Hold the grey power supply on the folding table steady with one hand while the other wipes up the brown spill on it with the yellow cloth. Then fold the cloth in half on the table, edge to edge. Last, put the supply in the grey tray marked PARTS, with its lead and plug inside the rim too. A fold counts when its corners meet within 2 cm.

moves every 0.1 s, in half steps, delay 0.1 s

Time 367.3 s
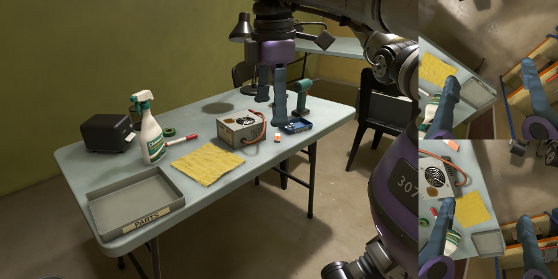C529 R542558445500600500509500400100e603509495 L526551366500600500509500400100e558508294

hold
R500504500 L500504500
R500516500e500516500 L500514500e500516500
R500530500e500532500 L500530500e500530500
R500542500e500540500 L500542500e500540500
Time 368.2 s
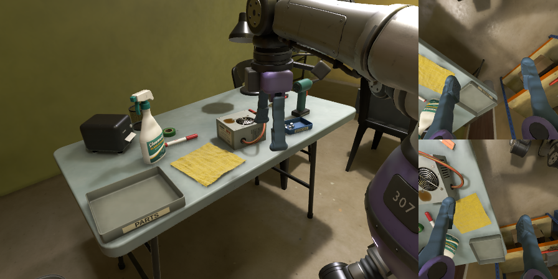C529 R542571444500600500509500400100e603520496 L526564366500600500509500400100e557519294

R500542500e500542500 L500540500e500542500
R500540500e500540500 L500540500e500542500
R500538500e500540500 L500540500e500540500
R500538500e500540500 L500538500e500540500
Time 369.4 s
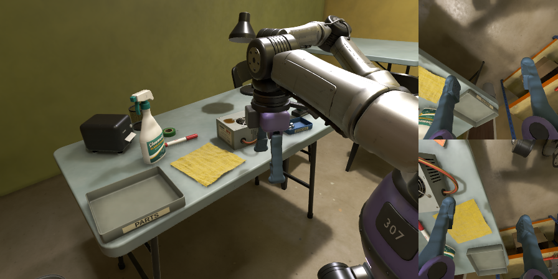C529 R542588444500600500509500400100e603539495 L526581366500600500509500400100e558538294

R494506521500510502460 L504514518510500501500
R488512541502522504460 L510526537522498504500
R484518558505528506460 L515532549531498505500
R482518564505532508460 L515534553535498505500
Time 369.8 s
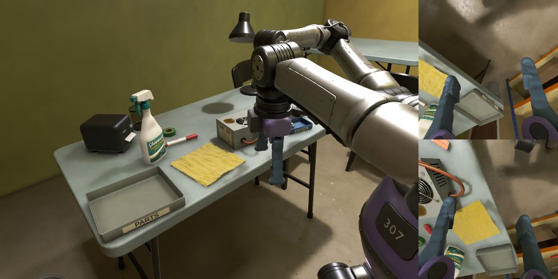C529 R540590451498600501498501400090e605542497 L527585372498599511510511401100e557540292

R483518566505534508460 L516536555537498504500
R481518568505534508470 L516538555537500504500
R481518568505534508500 L516538555537500504500
R483520568505534506500 L516536555535498505500
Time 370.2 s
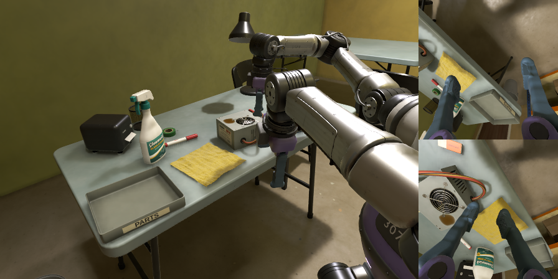C529 R536594465493600505473503404030e608552501 L531593384495593537510538408100e553548286

R481518568505534506500 L516534555535498505500
R481518568505534508500e509528507 L515536553537498504500e491538487
R483518568507534507500e515512505 L515536553537498504500
R483518568507534507500e512506503 L516534555537498504500
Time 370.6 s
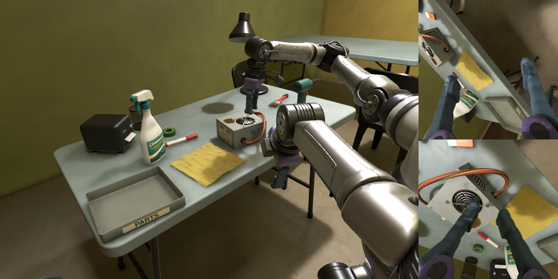C529 R532598481490599510448503414030e610560504 L534601396491579560509561421100e551557283

R483518568505534508500 L515534553535498505500
R481518568505534508500 L515534553535500507500
R483518568505534508500 L516534555537500506500
R483518566505534508500 L515534553537498504500
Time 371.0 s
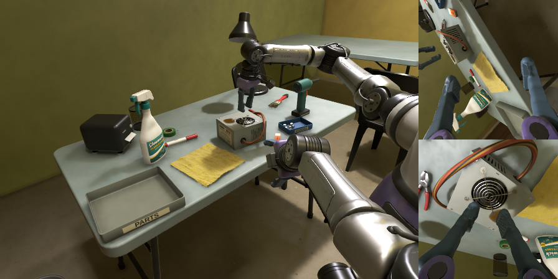C529 R528602496488598516428503431030e611562504 L538608408487560579507580441100e549567284

R483518566505534508500 L517532553535498505500
R484520560505532506500 L517534551535498505500
R488522545504524504500 L515534551537498506500
R493526527504514504500 L513532551537498506500
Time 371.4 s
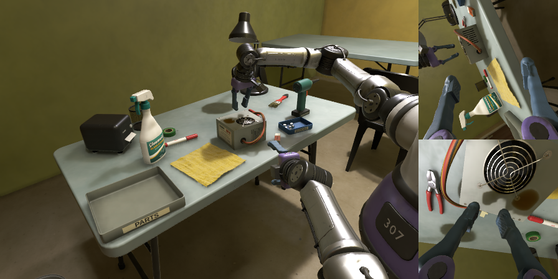C529 R525606509489597521413501451030e610564505 L542616419485536592505593464100e549589288

R495528513 L515532551535498507500e560656538
R498530504 L515532551535498507500e577648545
R500532500 L513530545533498505500e579620546
R500530500 L512526537526498503500e566584542
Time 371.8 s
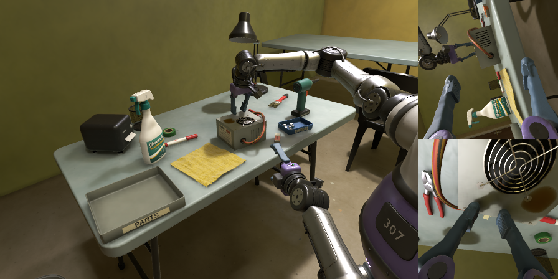C529 R524612512488597523411500454030e610565505 L545622430483513598502599487100e561622296

R500520500 L506516521516498502500
R500522500498500498500
hold
hold
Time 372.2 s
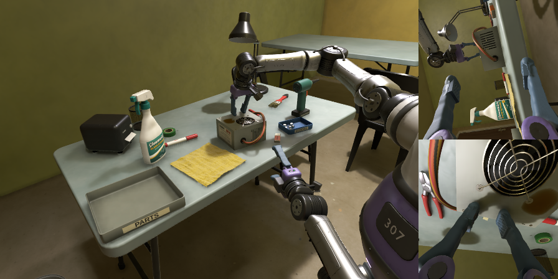C529 R524613512487596524411500454030e610564505 L546625434482499598500600500100e570633302

hold
hold
L498502502
hold
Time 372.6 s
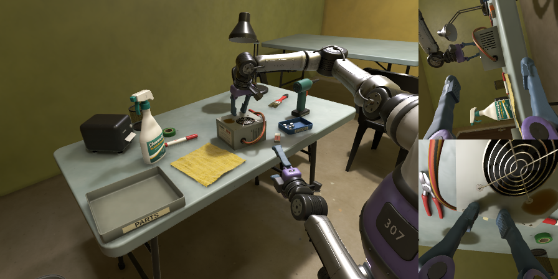C529 R524613512487596524411500454030e610565505 L546625434482500598500600500100e570633302

L498502502
hold
hold
R498522484498492498500
